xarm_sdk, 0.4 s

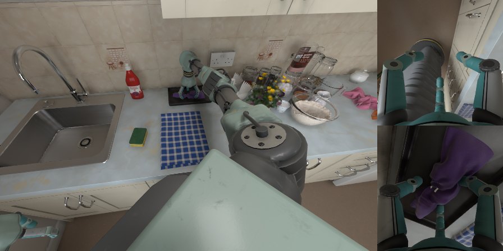R 547 -624 932, 7 -8 -99, -72 68 -11, 79, tips 0 -48 147, 41 24 147, -41 24 147. L 403 210 1000, 0 0 -100, 99 -10 0, 73, tips 0 45 146, 39 -22 146, -39 -22 147. Base. Head -50 50. Camera 76 -60 1496, 41 -49 -77, -77 -64 0
right.set_servo_cartesian([546.9, -623.8, 932.2, -173.9, -0.8, -133.4])
right.set_gripper_position(475)
right.move_thumb(0.0, -47.9, 146.8)
right.move_index(41.3, 24.0, 146.6)
right.move_middle(-40.9, 23.8, 146.5)
left.set_servo_cartesian([402.7, 209.8, 999.7, 180.0, 0.1, 84.1])
left.set_gripper_position(438)
left.move_thumb(0.0, 44.8, 146.4)
left.move_index(38.7, -22.1, 146.3)
left.move_middle(-38.7, -22.2, 146.6)
base.move(0.0, 0.0, 0.0)
head.move(-50.0, 50.1)

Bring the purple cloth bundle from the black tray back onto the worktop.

right.set_servo_cartesian([547.8, -624.9, 931.9, -173.9, -0.8, -133.4])
right.set_gripper_position(341)
right.move_thumb(0.0, -35.5, 146.8)
right.move_index(31.3, 17.9, 146.6)
right.move_middle(-30.9, 17.7, 146.5)
left.set_servo_cartesian([402.7, 209.6, 999.8, 180.0, 0.2, 84.1])
left.set_gripper_position(442)
left.move_thumb(0.0, 45.4, 146.3)
left.move_index(38.9, -22.2, 146.3)
left.move_middle(-39.0, -22.2, 146.5)
base.move(0.1, 0.1, 0.0)
head.move(-49.9, 50.1)
